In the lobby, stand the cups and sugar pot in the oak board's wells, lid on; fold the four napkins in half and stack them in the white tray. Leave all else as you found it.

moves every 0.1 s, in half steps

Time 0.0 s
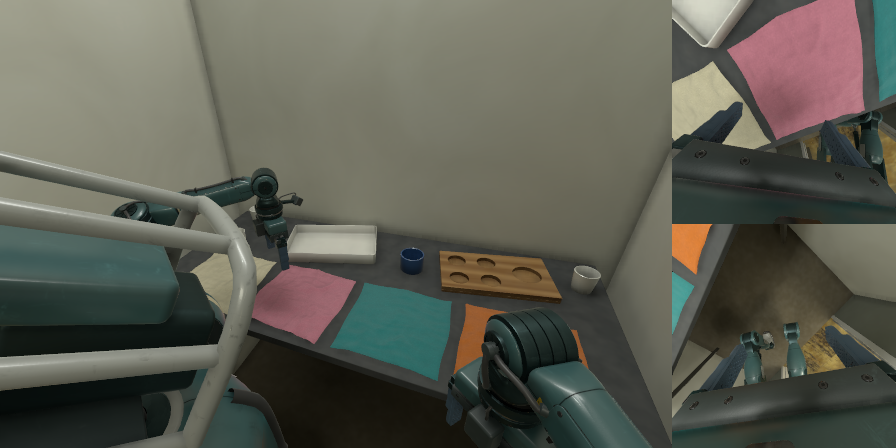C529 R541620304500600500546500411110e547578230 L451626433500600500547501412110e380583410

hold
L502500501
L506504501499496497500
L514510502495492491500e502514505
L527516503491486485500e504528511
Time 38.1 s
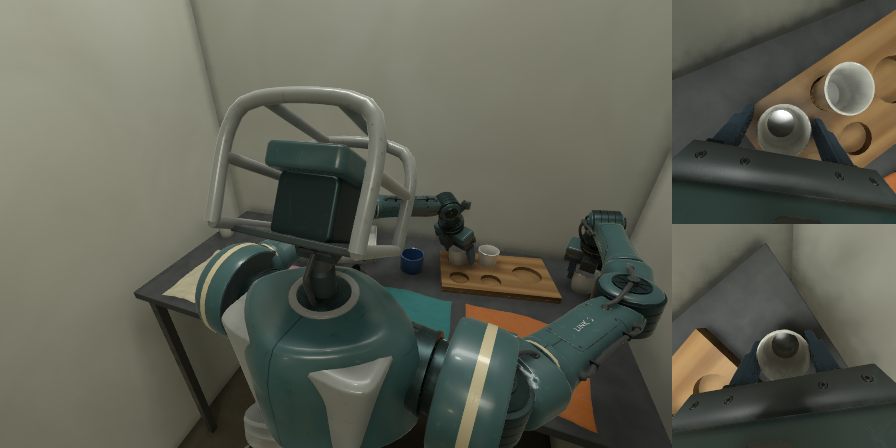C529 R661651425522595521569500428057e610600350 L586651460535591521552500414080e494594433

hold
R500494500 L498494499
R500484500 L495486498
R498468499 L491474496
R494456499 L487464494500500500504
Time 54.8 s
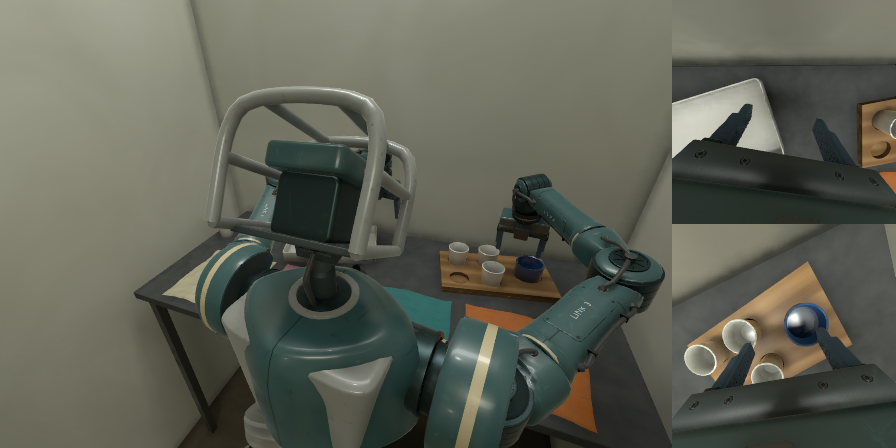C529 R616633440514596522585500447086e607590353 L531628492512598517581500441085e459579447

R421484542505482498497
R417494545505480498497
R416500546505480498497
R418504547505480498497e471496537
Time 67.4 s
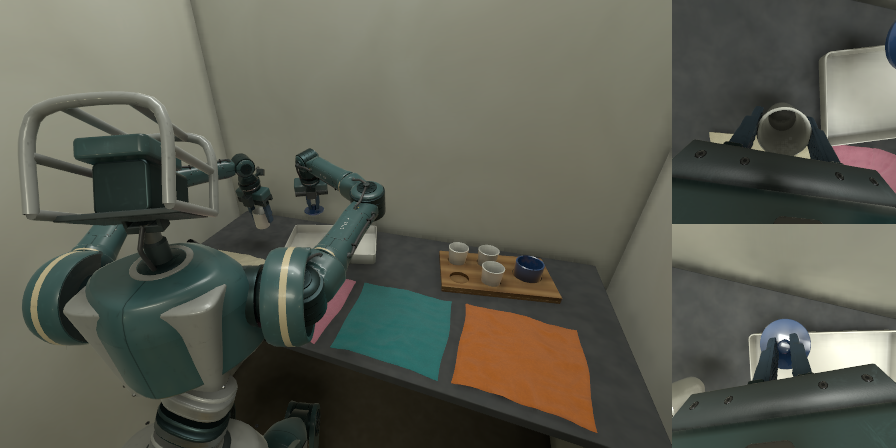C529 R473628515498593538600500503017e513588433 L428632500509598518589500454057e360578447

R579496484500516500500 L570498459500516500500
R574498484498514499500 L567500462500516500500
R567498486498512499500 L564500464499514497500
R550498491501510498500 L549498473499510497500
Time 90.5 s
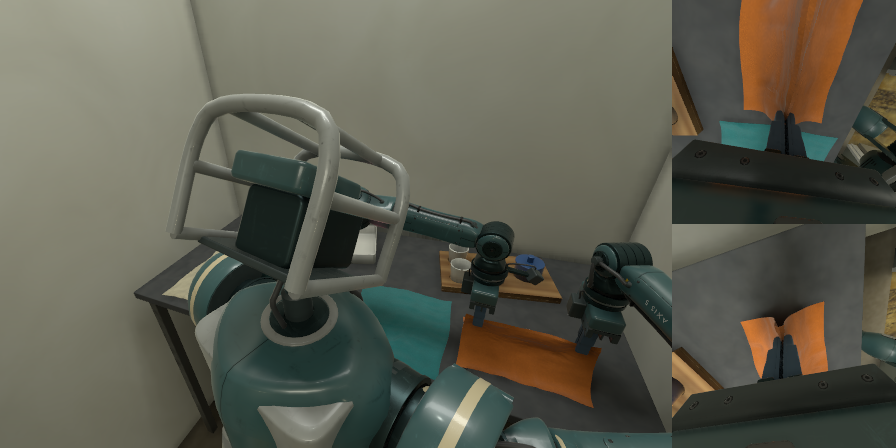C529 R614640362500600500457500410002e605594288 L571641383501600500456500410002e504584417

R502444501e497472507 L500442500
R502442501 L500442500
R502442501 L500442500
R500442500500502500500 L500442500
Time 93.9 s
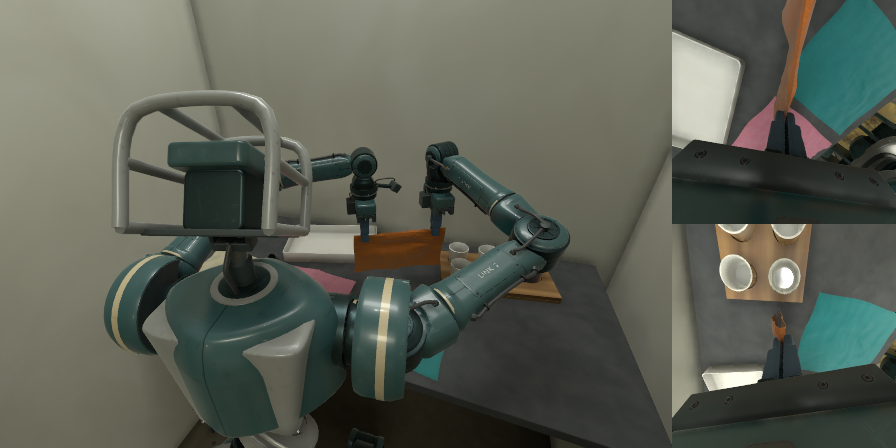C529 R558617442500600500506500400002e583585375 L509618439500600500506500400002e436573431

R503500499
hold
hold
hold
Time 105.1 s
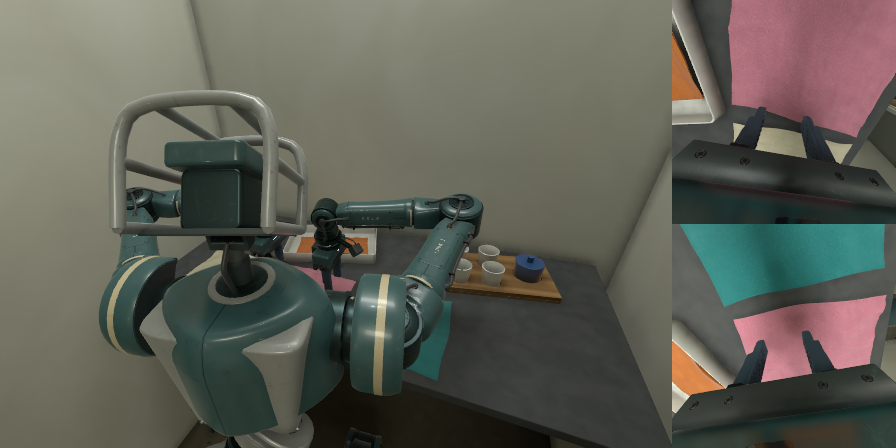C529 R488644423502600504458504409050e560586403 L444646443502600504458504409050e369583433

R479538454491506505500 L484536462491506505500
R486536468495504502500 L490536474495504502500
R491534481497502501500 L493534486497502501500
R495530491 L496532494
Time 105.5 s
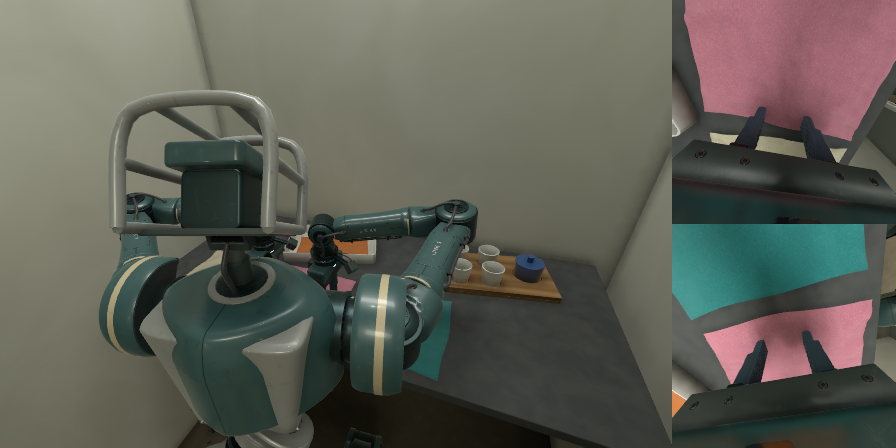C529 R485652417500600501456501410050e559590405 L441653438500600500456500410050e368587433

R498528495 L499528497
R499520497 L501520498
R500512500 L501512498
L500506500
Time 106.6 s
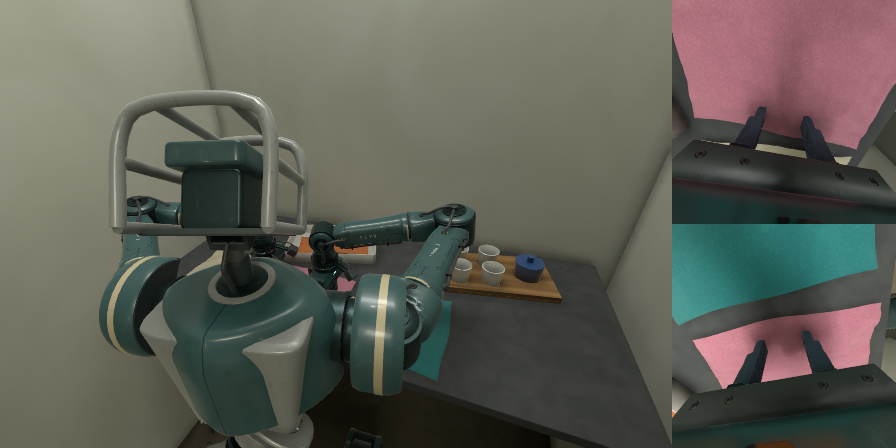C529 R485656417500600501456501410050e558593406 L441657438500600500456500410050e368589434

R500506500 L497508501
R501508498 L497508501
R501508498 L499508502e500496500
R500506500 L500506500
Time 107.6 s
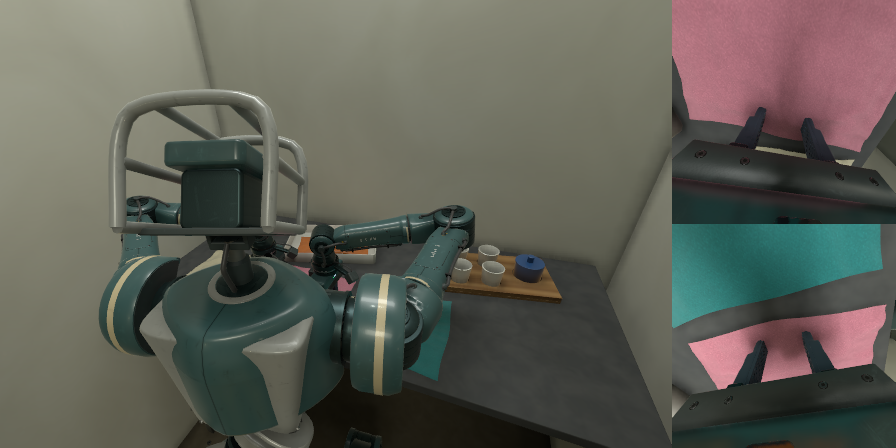C529 R485658416500600501456501410050e558594406 L441659438500600500456500410050e368589434

hold
hold
hold
hold
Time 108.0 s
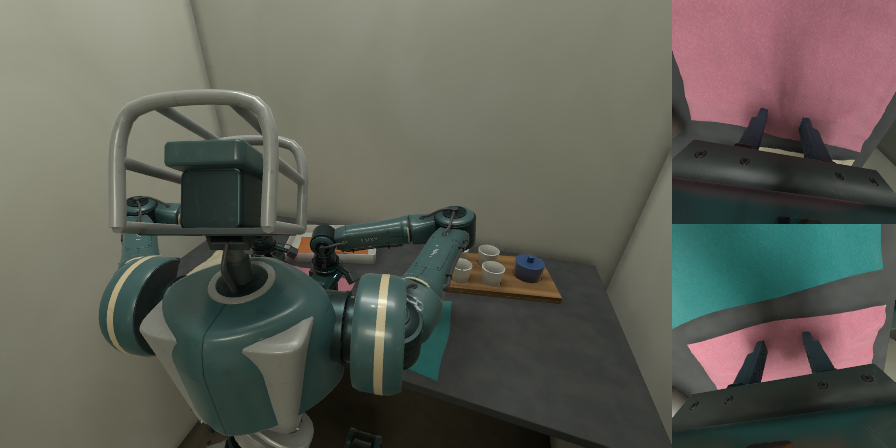C529 R485658416500600500456500410050e559594406 L441659439500600500456500410044e368589434

hold
R499500502500500500494 L498504499500500500494
hold
R500500500
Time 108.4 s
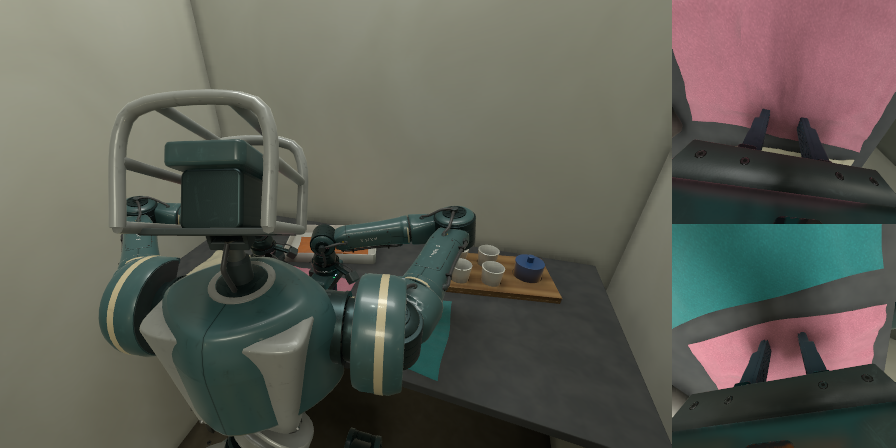C529 R485658417500600500456500410039e559594406 L441659438500600500456500410038e368589434

hold
R500500500500500500494 L500504500500500500494
hold
hold
hold
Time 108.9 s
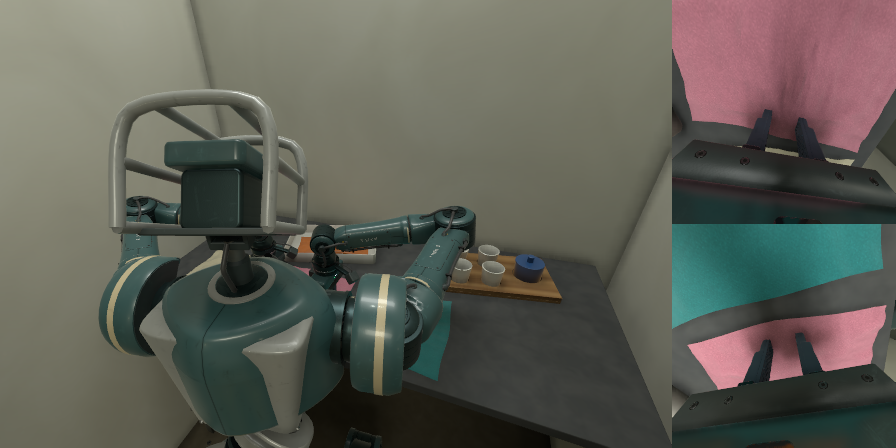C529 R485658416500600500456500410033e559594406 L441659438500600500456500410033e368589434

R500500500500500500494 L500504500500500500493
hold
hold
hold
R500502500498500499494 L500504500500500500494
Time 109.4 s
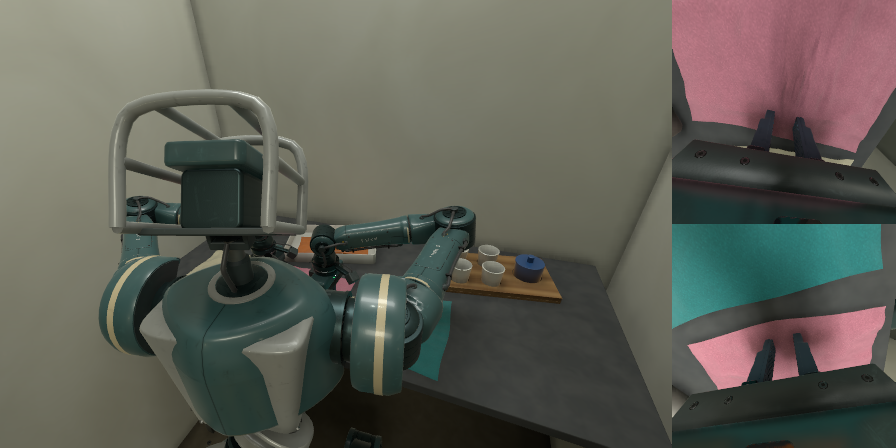C529 R485658416500600500456500410027e559594406 L441659438500600500456500410026e368589434

hold
hold
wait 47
R499500502500500500493 L500504500500500500493
hold
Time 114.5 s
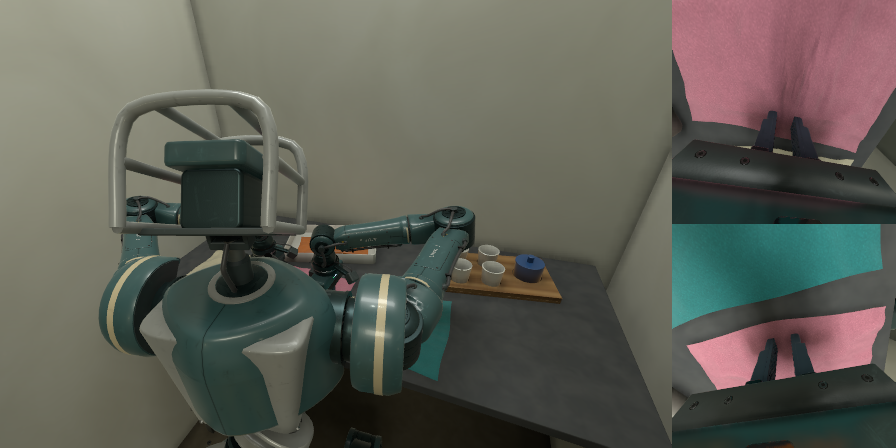C529 R485658416500600500456500410017e559594406 L441659438500600500456500410020e368589434

R500500500
hold
R502500501500500500495 L500504500500500500495
hold
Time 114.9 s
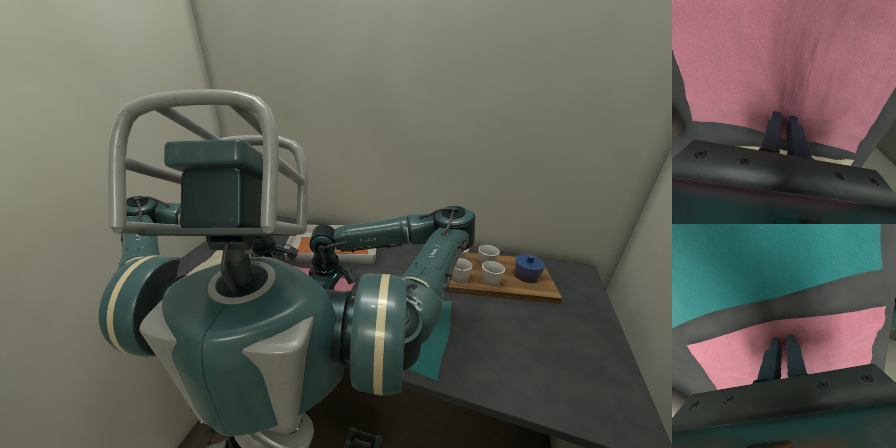C529 R485658416500600500456500410009e559594406 L441659438500600500456500410010e368589434

L500504500500502500497
hold
L500504500498500499507
R500500500500500500497 L498504499498500499497
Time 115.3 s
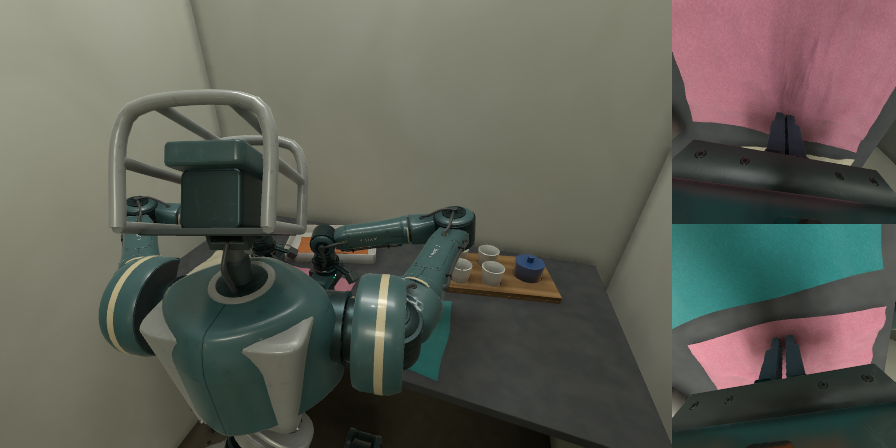C529 R485658417500600500456500410007e559594406 L441659438500600500456500410003e368589434

L497504501500500500500
hold
L500504500
hold
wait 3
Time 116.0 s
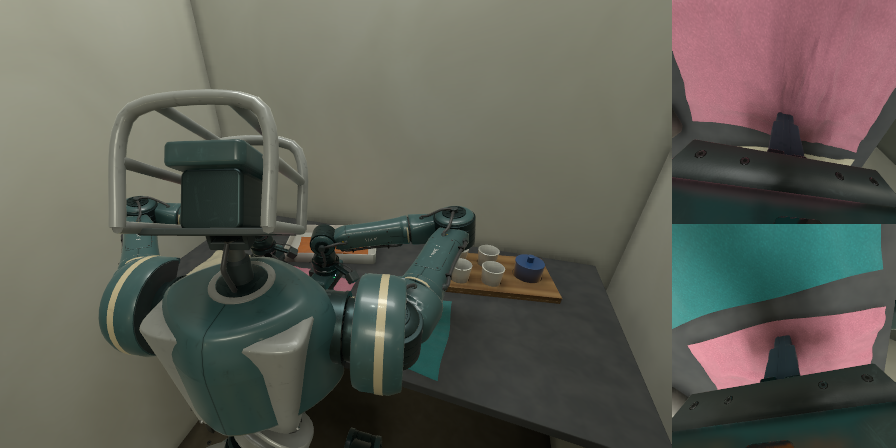C529 R485658417500600500456500410000e559594406 L441659438500600500456500410000e368589434

R500494500 L500498500
R500488500500500500514 L500492500500500500514
R500486500 L500488500
R500490500500500500526e496484498 L498490499500500500529
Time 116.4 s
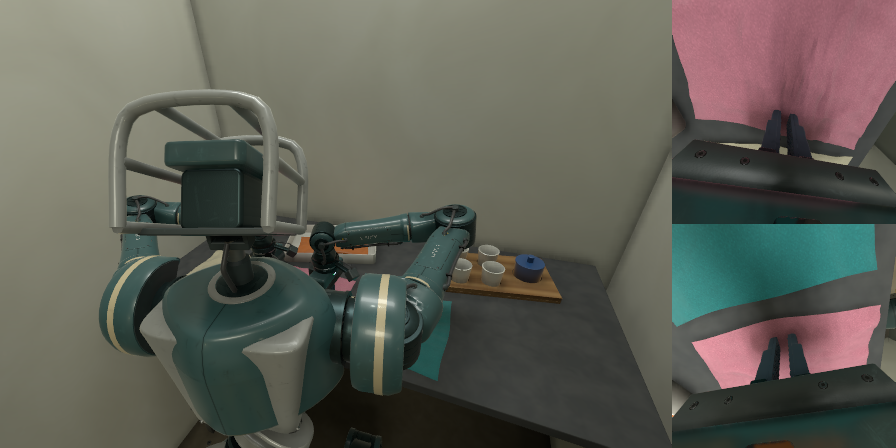C529 R485656416500600500456500410013e559593406 L441658438500600500456500410010e368589433

Re498490499
hold
L502500501
R500502500500500500516 L500500500500500500516
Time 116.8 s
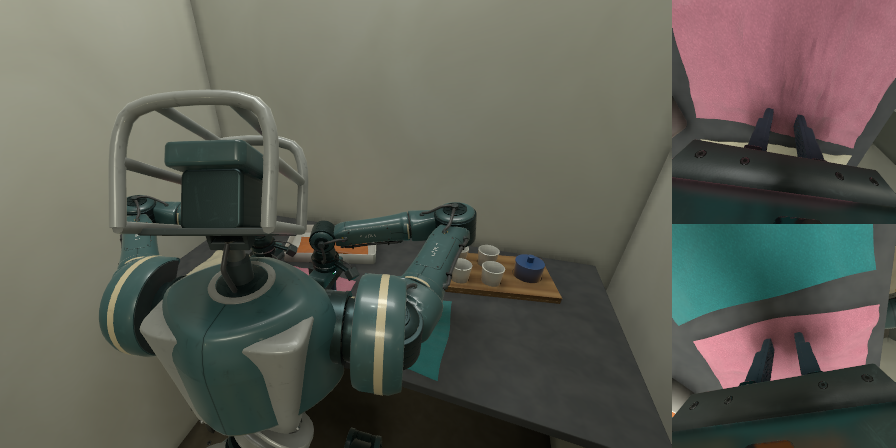C529 R485656417500600500456500410034e559592405 L441657438500600500456500410034e367589433

L500500500
hold
hold
R500500500500500500508 L500500500500500500508
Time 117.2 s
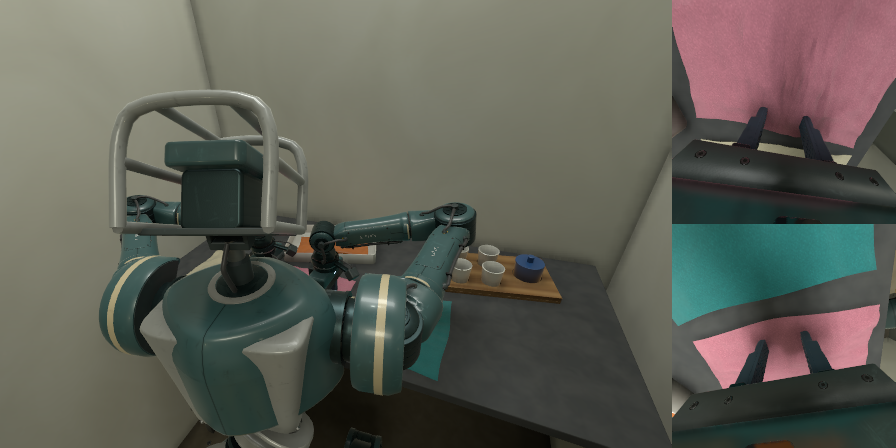C529 R485656417500600500456500410050e559592405 L441657438500600500456500410050e367589433

hold
L500502500
R500504500 L500506500
R500510500 L500510500
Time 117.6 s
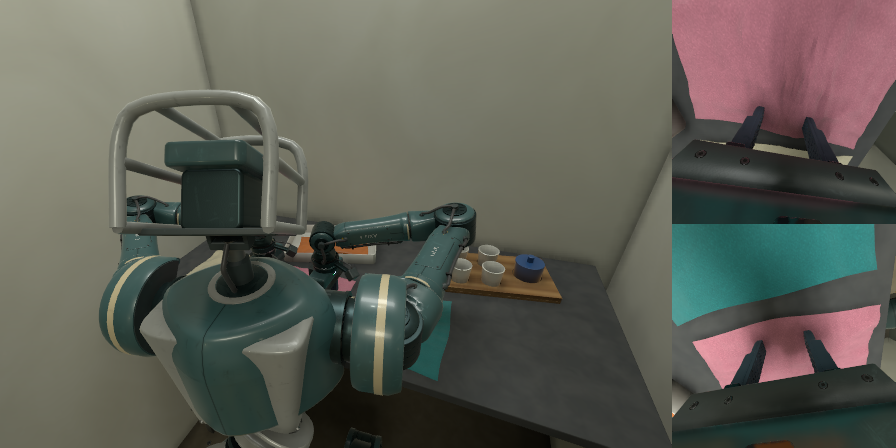C529 R485656417500600500456500410054e559592405 L441658438500600500456500410054e367589433

R500512500 L500510500
R500512500 L500508500
R500510500 L500508500
R500508500 L500508500
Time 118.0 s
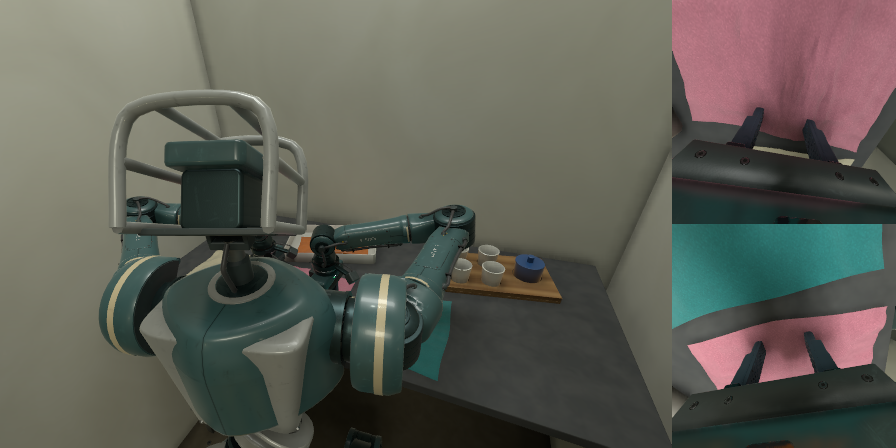C529 R485658417500600500456500410054e559593406 L441659438500600501456501410054e368590434

R500506500
hold
hold
R500506500500500500495 L500508500498500499495
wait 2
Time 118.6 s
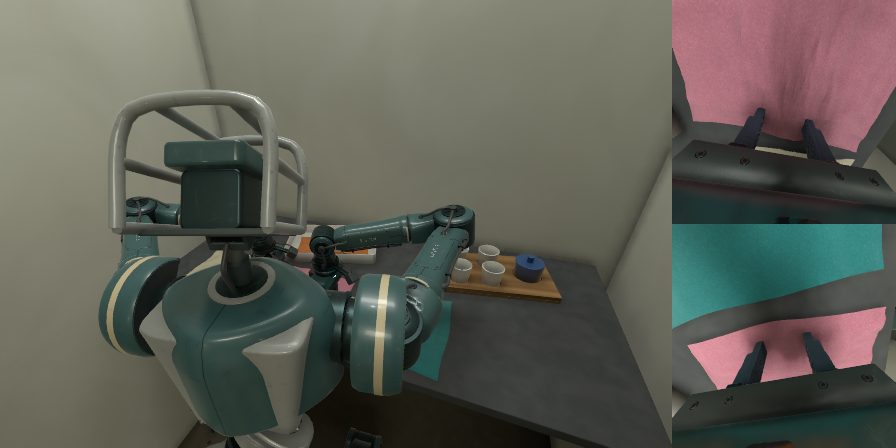C529 R485658416500600500456500410050e558593406 L441659439500600500456500410050e368590434

hold
R500506500500500500494 L498508499500500500494
hold
hold
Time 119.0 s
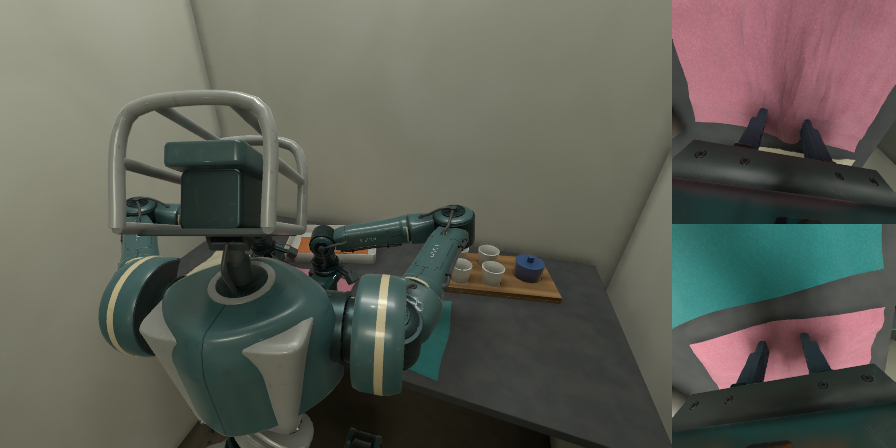C529 R485658416500600500456500410044e558593406 L441659438500600500456500410044e368590434

hold
R502506501500500500495 L500508500500500500495
hold
hold
hold
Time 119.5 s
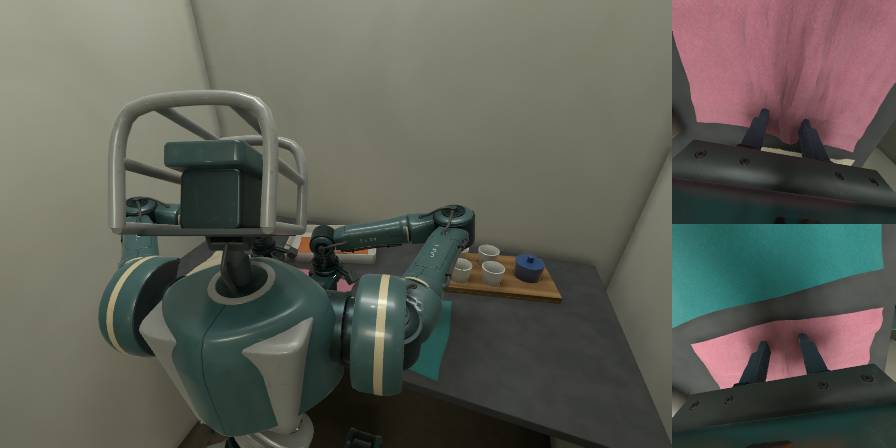C529 R485658416500600500456500410040e558593406 L441659438500600501456500410040e368590434

R502506501500500500494 L500508500498500499494
hold
hold
hold
R500506500500500500494 L500508500500500500494
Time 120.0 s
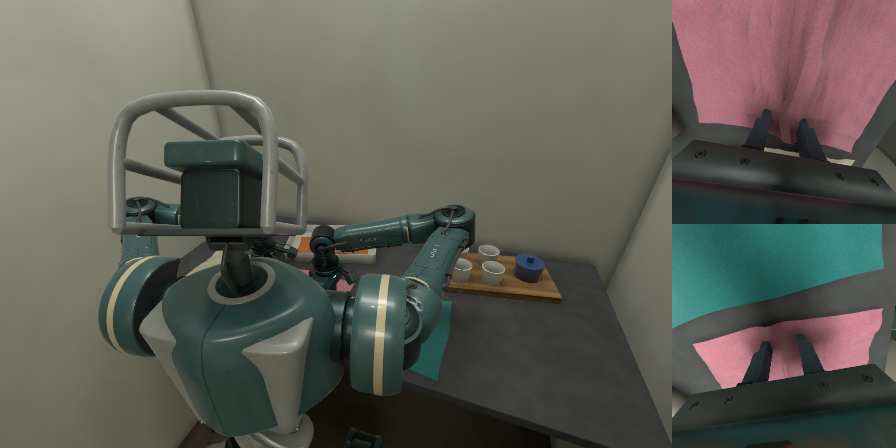C529 R485658416500600500456500410034e558593406 L441659438500600500456500410035e368590434

hold
hold
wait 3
R502506501498500499495 L498508499500500500495
hold
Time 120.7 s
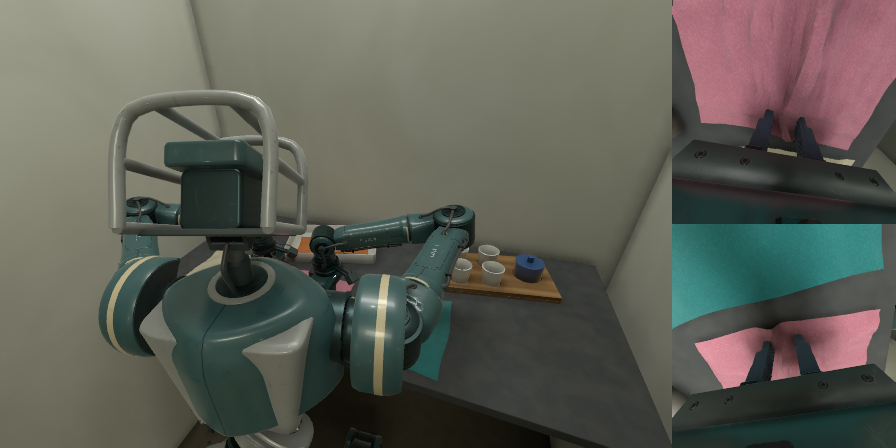C529 R485658416500600500456500410029e558593406 L441659438500600501456501410026e368590434

R500506500500500500500
L499508502
R500506500500500500494 L499508502498500499494
hold
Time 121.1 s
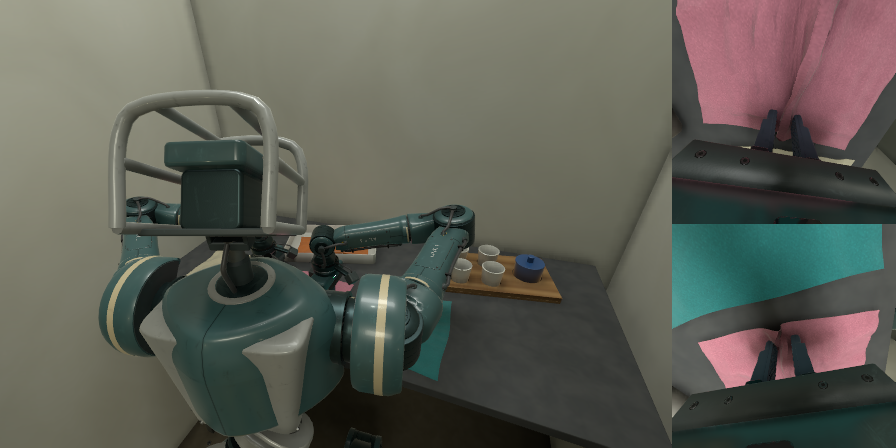C529 R485658416500600500456500410019e558593406 L441659438500600500455500410020e368590434

hold
hold
R500506500500500500495 L499508502499500502494
hold
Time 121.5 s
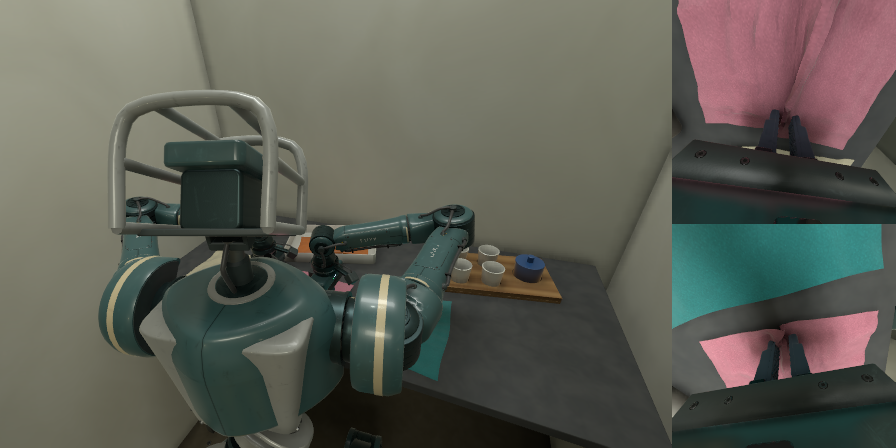C529 R485658416500600500456501410015e558593406 L441659438500600500455500410015e368590434

L499508502
hold
R502506501500500500494 L499508502500500500494
hold
L498508504500500500497
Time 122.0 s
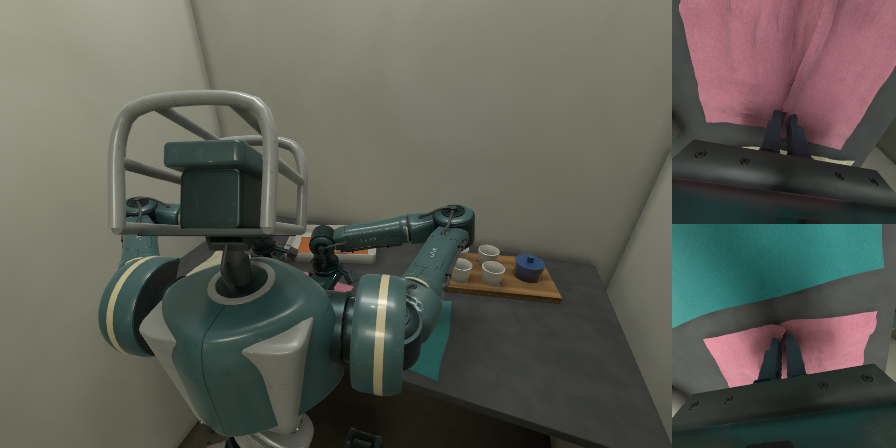C529 R485658416500600501456501410008e558593406 L441659438500600500455500410010e368590434

hold
R502506501498500499497 L498508504500500500497
hold
R501506498498500499497
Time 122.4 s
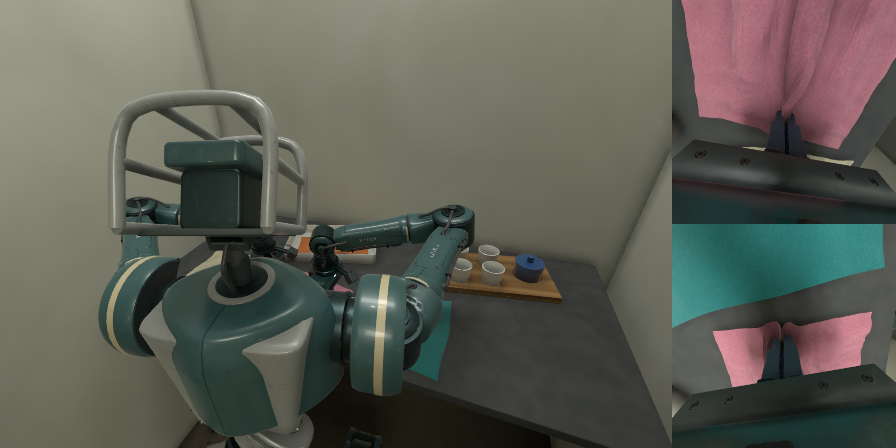C529 R485658417500600500456500410002e558593406 L441659438500600499455499411002e368590434

hold
hold
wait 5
R501500498 L500502504
R503492499 L500496504
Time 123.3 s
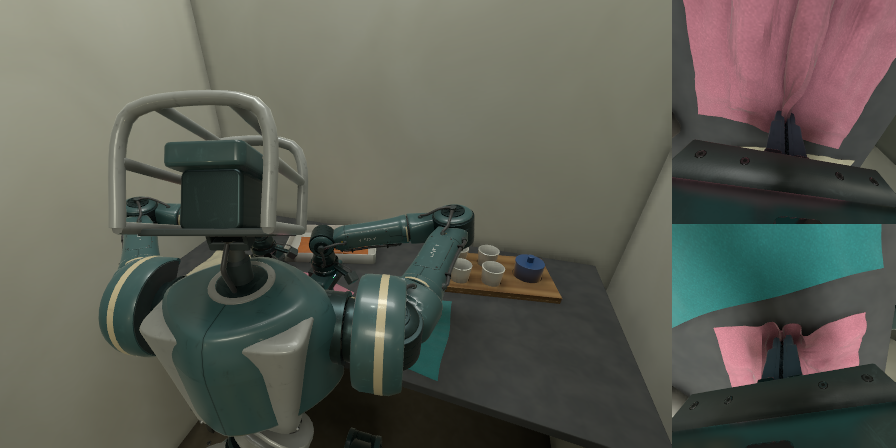C529 R485658416500600500456500410002e558593406 L441659438500600500455499410002e368590434

R502478501 L498482504
R500464500 L499468502
R500458500 L500460500
R502458501 L500456500e499474493
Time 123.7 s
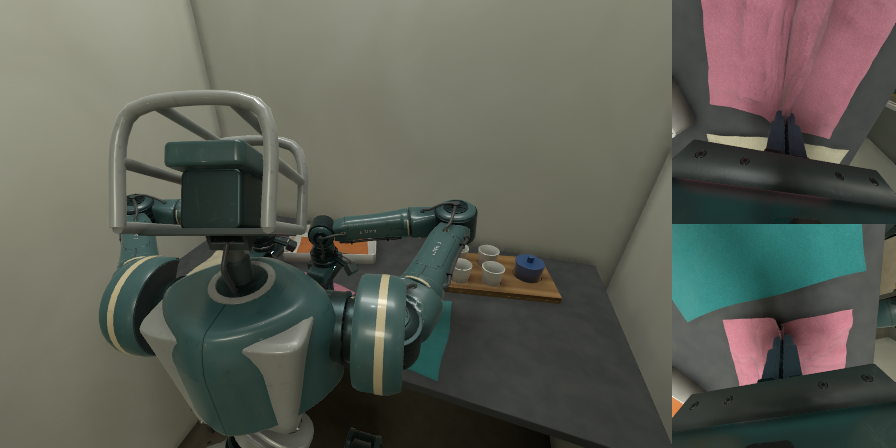C529 R485651416500600500456500410002e559590405 L441652438500600500455500411002e367587433

R501456503 L500456500
R501454503 L500454500
R501450503 L501450503
R501446503 L500446504
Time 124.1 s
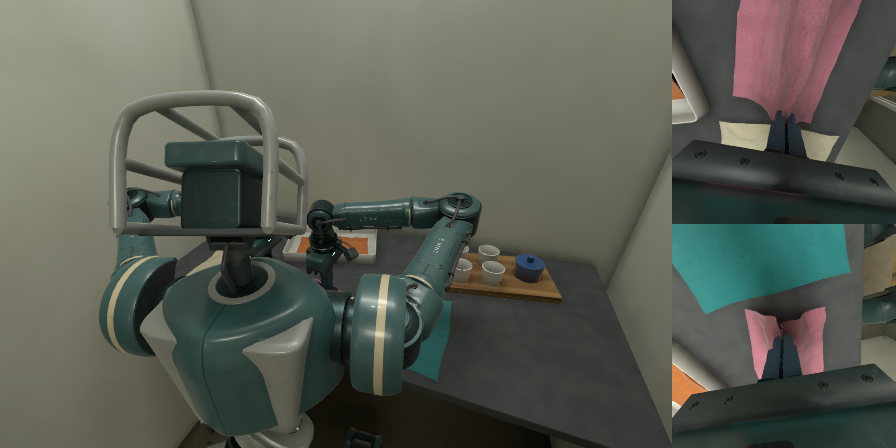C529 R485640417500600500456500410002e559585404 L441642439500600500455500410002e367583431

R501442503 L503442503
R502442505 L501442503
R502442505e499466488 L500442504e504470491
R502442505 L502442505
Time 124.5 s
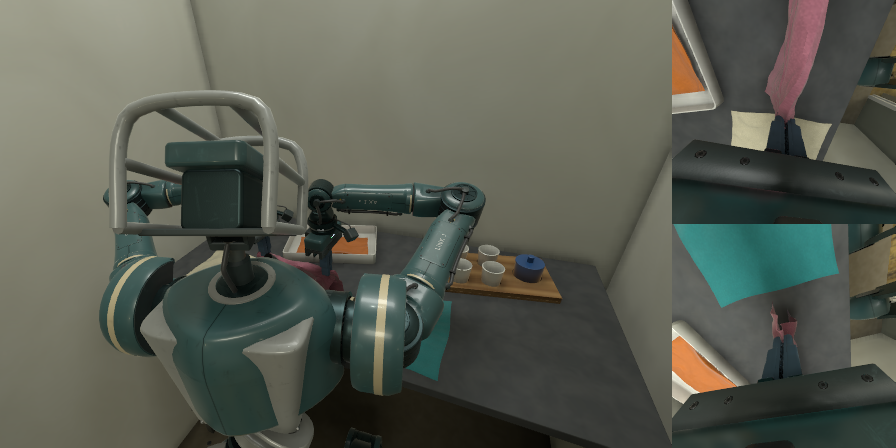C529 R486628418500600500456500410002e559579402 L441629440500600500455500411002e367577430

R502442505 L502442505
R502448505 L503448503
R501462503 L501462503
R502476501 L501476503
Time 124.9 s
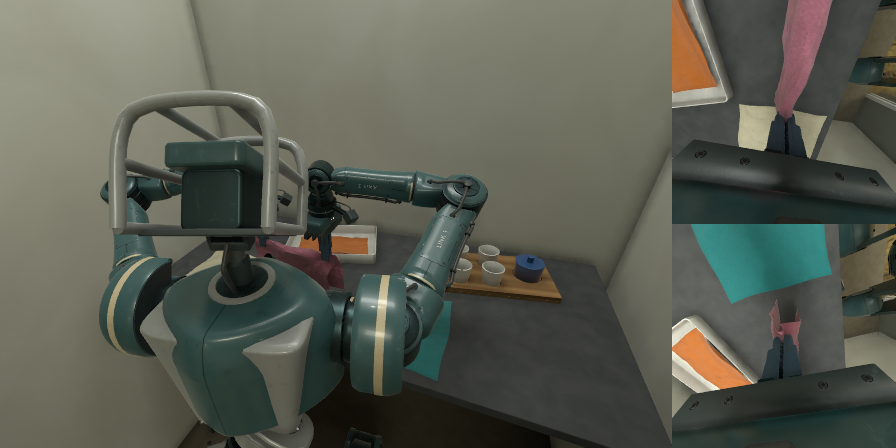C529 R486618418500600500456500410002e558574400 L442619440500600500455500411002e368573429

hold
R500498500 L500498500
hold
L500500500
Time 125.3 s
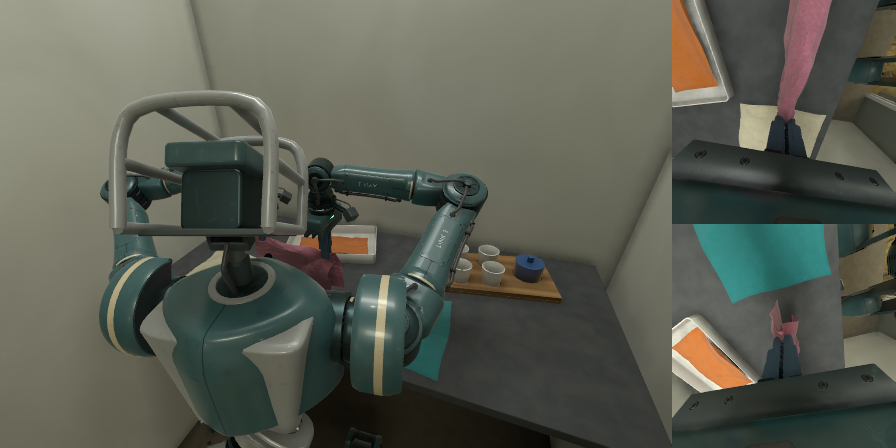C529 R486617418500600500456500410002e558573400 L442618440500600500455500411002e369573428

hold
hold
hold
R499502502
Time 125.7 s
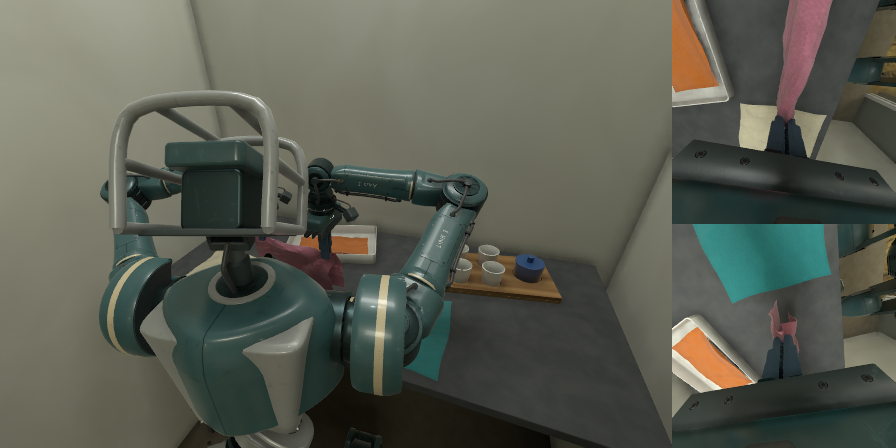C529 R486617418500600500456500410002e558573400 L442618440500600500455500411002e369573428

hold
hold
hold
hold
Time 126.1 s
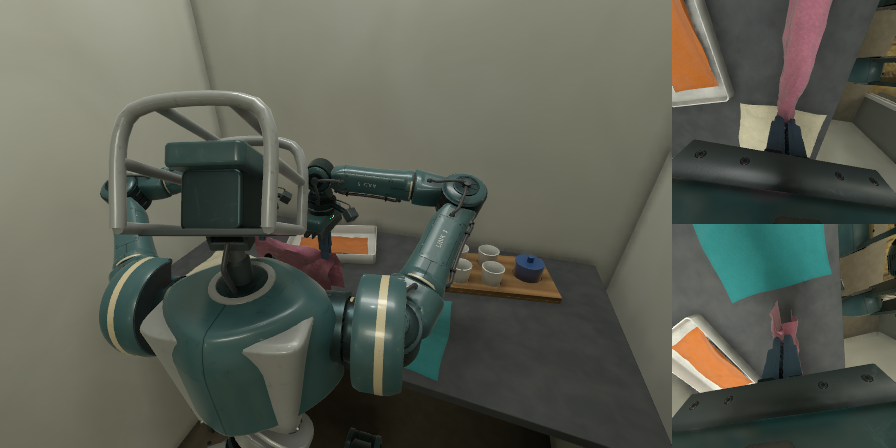C529 R486617418500600500456500410002e558574400 L442618440500600500455500411002e369573428

hold
hold
hold
hold
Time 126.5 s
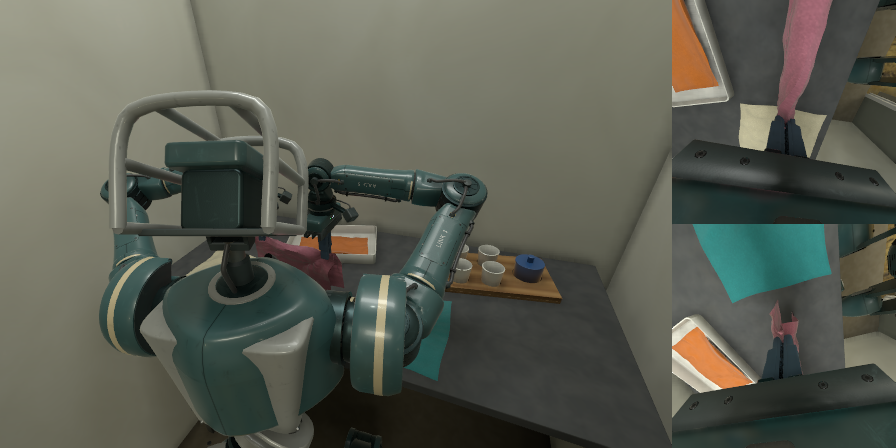C529 R486617418500600500456500410002e558574400 L442618440500600500455500411002e369573428

hold
hold
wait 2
R505500509502500501500 L500500509503498499500
R510500522503498499500 L504500521504496500500
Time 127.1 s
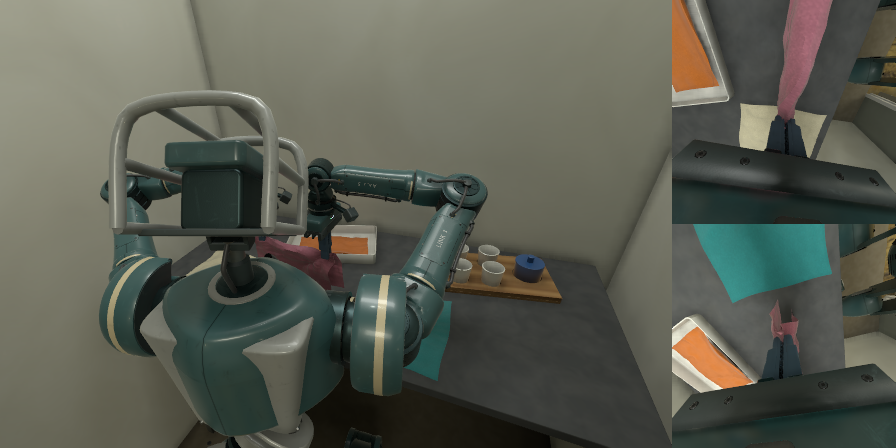C529 R486617419500600500456500410002e558574400 L442618441500600500456500410002e369573428

R517500542505496498500 L510500537504494500500
R522500560508494497500 L515498550507494499500
R525500572508492497500 L517498560510494498500e521492507
R525500577508492497500 L518498563510492498500
